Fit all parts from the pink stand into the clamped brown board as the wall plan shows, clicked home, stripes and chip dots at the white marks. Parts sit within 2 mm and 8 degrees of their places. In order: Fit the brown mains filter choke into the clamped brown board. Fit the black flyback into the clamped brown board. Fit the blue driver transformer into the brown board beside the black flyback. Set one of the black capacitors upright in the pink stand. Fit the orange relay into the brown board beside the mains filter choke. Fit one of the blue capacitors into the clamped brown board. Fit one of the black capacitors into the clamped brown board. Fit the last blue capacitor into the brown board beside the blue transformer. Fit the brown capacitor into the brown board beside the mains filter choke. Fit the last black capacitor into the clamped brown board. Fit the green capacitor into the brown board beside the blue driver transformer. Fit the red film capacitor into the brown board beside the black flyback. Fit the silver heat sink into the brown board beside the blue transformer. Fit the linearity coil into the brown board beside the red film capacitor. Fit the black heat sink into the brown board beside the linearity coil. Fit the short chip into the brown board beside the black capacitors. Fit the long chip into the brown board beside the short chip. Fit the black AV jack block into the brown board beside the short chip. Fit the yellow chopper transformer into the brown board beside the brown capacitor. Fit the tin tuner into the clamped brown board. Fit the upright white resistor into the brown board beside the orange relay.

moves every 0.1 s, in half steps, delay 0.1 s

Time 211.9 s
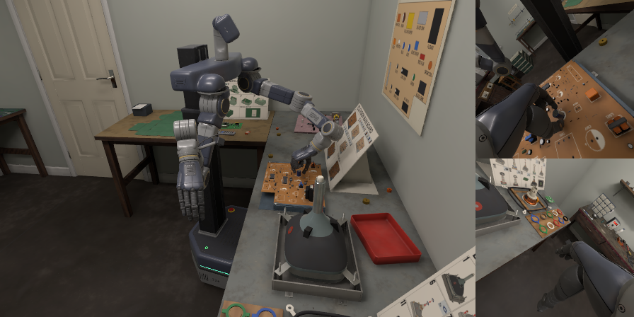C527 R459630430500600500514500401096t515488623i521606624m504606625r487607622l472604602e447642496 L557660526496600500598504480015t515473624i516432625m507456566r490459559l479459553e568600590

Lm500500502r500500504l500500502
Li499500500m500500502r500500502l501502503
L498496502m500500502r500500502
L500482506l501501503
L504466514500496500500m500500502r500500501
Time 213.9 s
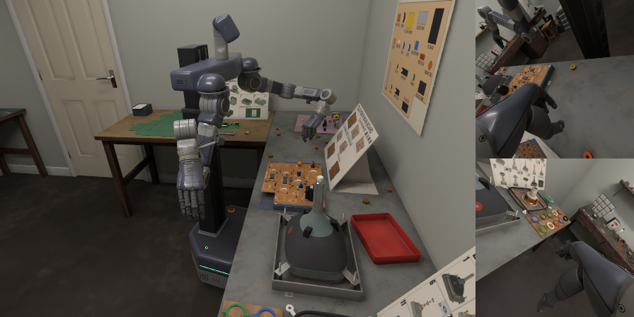C527 R459629430500600500514500401096t515488623i521606624m504606625r487607622l472604602e447642496 L583653599498600500578502563016t515474624i515431625m506456574r490460566l479461560e564606671

L534506601500466498500e443500557
L534506601502464498500e445500547
L534508601502464500500e449500539
L534508601502466500500e453498533
L534508601502466498500e460498527
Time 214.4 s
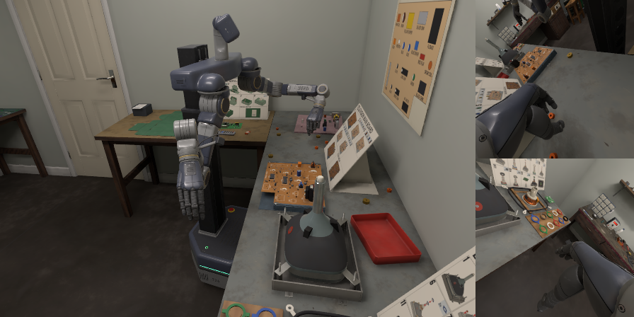C527 R459629430500600500514500401096t515488623i521606624m504606625r487607622l472604602e447642496 L593655627498600500552501585016t515474624i515431625m506456574r490460566l479461560e548607687

L534510601502466498500e464496523
L534512601500466498500e468496519
L534512601500464498500e478496514
L534514597502466500500e484498508
L530514587502470500500e492498504
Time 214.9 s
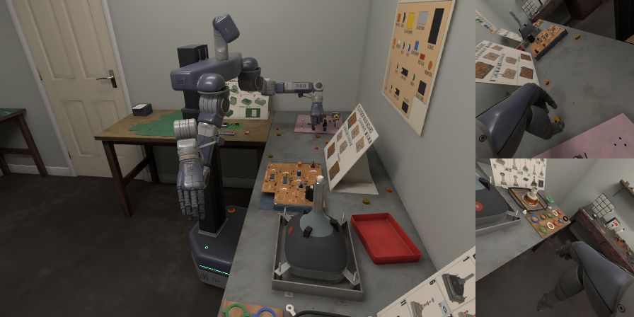C527 R459629430500600500514500401096t515488623i521606624m504606625r487607622l472604602e447642496 L603658655499600500521500598016t515474624i515431625m506456574r490460566l479461560e538606693

L525516572500474498500e496498504
L517516556500480498500
L511516540502486498500
L506518520
L502520506
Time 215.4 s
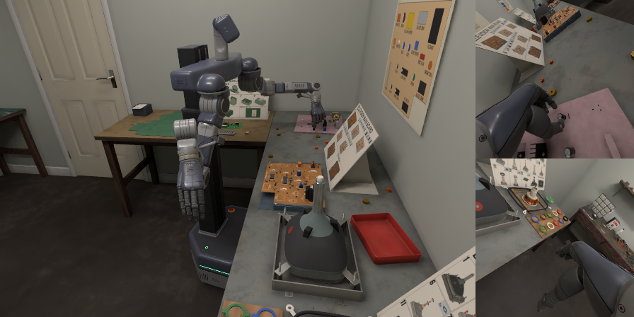C527 R459629430500600500514500401096t515488623i521606624m504606625r487607622l472604602e447642496 L608663671500600500501500600016t515474624i515431625m506456574r490460566l479461560e537606693

L500518500
L498512500500500500500
hold
L498500500
hold
hold
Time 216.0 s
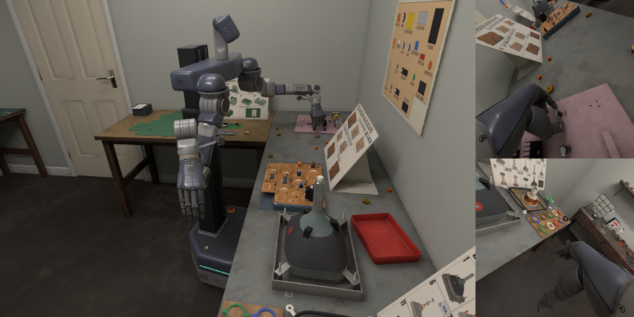C527 R459629430500600500514500401096t515488623i521606624m504606625r487607622l472604602e447642496 L609667671500600500501500600016t515474624i515431625m506456574r490460566l479461560e538608692

hold
hold
L498498498
L498498496
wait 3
Lt499495500i500505500
L496500500500502500500
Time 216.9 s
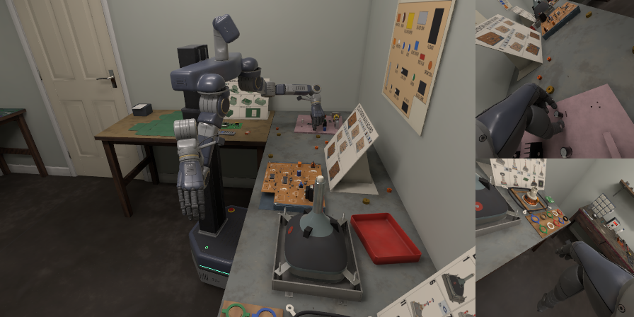C527 R459629430500600500514500401096t515488623i521606624m504606625r487607622l472604602e447642496 L609667671500600500501500600015t515474624i515431625m506456574r490460566l479461560e538608692

Lt500495500i501505500
Lt500496500i500505500
Lt500496500i500505500
Lt500496500i500505500
Lt500495500i501506500
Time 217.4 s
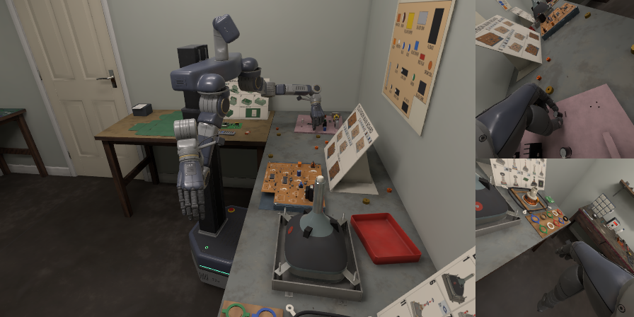C527 R459629430500600500514500401096t515488623i521606624m504606625r487607622l472604602e447642496 L608667671500600500502500600004t515467625i515440626m506456574r490460566l479461560e538608692

Lt500498499i500503499
Lt501494498i501507498m500500499r500500499l500500499
Lt501489496i502511496m500500497r500500497l500500497
Lt501487495i502512495
Lt501486496i502513495m500500497r500500497l501500497
